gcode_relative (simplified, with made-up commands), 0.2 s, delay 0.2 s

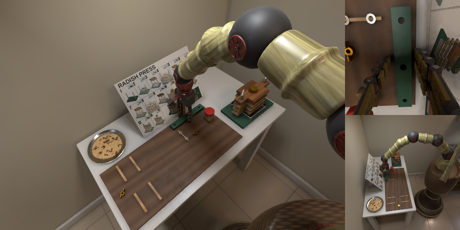R 648 327 33, 0 1 -100, 78 62 0, 48. Camera 47 335 801, 62 6 -78, -1 -100 -8

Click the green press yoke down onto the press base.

G91 G1 X0.3 Y0.2 Z-0.3 A0.3 B-0.3 C0.0 S5.1
